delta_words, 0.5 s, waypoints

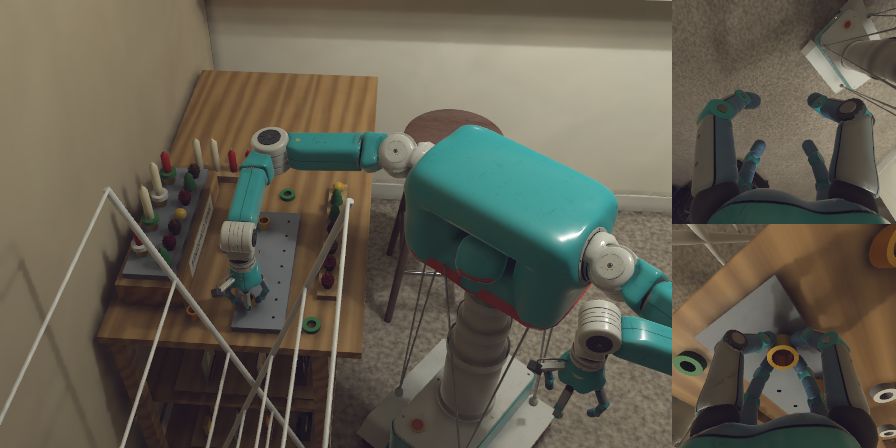R -215 1296 1075, 1 100 -1, -13 1 99, 27, tips 0 -20 122, 19 0 122, 0 20 122, -21 0 122. L 433 1137 706, 1 100 0, -74 1 67, 70, tips 0 42 123, 41 0 123, 0 -41 123, -42 0 123. Base. Camera 2100, 0 70 72, 100 0 0

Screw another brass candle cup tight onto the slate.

R up 1 ccw 46 open 18t500491501i511500501m500509501r492500500 L right 0 open 1t500500500i501500500m500499500r499500500 B500500500
